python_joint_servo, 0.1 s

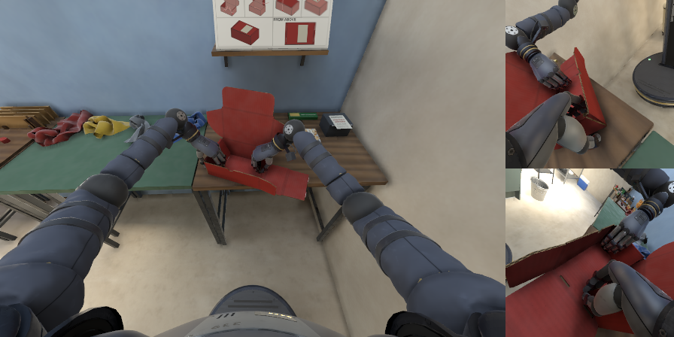R joints 52 12 -41 65 70 -82 -58, 592 -29 886, 1 0 -100, 1 100 0, 0, tips 16 40 123, 20 53 124, 5 50 124, -12 49 121, -27 51 109. L joints 62 26 -52 55 90 -91 -82, 599 183 901, -1 4 -100, 23 97 4, 49, tips 15 -22 125, 21 -86 126, 4 -88 126, -13 -86 121, -27 -91 109. Torso joints 716. Base. Head 1 49. Camera 125 1 1426, 66 1 -75, 1 -100 0
right.servo_j([0.912, 0.206, -0.721, 1.138, 1.225, -1.428, -1.005])
right.gripper.move(0.000)
right.move_thumb(0.016, 0.040, 0.123)
right.move_index(0.020, 0.053, 0.124)
right.move_middle(0.005, 0.050, 0.124)
right.move_ring(-0.012, 0.049, 0.121)
right.move_little(-0.027, 0.051, 0.109)
left.servo_j([1.083, 0.460, -0.901, 0.964, 1.575, -1.596, -1.434])
left.gripper.move(0.049)
left.move_thumb(0.015, -0.022, 0.125)
left.move_index(0.021, -0.086, 0.126)
left.move_middle(0.004, -0.088, 0.126)
left.move_ring(-0.013, -0.086, 0.121)
left.move_little(-0.027, -0.091, 0.109)
torso.move(0.716)
base.move(0.000, 0.000, 0.000)
head.move(0.012, 0.850)

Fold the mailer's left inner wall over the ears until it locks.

right.servo_j([0.903, 0.202, -0.728, 1.110, 1.221, -1.419, -1.027])
right.move_thumb(0.016, 0.048, 0.120)
right.move_index(0.020, 0.049, 0.123)
right.move_middle(0.005, 0.049, 0.124)
left.servo_j([1.093, 0.446, -0.904, 0.929, 1.572, -1.599, -1.449])
left.gripper.move(0.047)
left.move_thumb(0.015, -0.025, 0.125)
left.move_middle(0.004, -0.087, 0.126)
left.move_ring(-0.013, -0.085, 0.121)
head.move(0.009, 0.850)
